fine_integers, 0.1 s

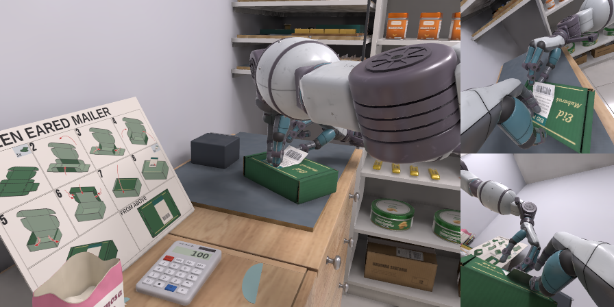R 744 -161 110, 61 62 -49, 39 30 87, 7, tips 22 39 154, 24 77 155, 9 54 93. L 760 -51 98, -6 19 -98, -31 93 19, 37, tips 22 -29 153, 30 -86 154, 6 -87 154. Base. Camera 466 859 422, 40 -86 -31, -90 -43 1
74400,-16078,10972,9982,22278,13464,683,2213,3872,15372,2358,7743,15499,889,5448,9275,75983,-5118,9841,4897,-30576,-3008,3739,2167,-2880,15324,2981,-8629,15430,568,-8688,15404,0,0,0

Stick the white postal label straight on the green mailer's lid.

74262,-16426,10817,9992,22281,13468,687,2253,3882,15360,2367,7729,15467,889,5451,9290,75987,-5122,9367,4892,-30568,-3138,4243,2164,-2877,15323,2994,-9571,15594,645,-8698,15463,-5,-3,-2
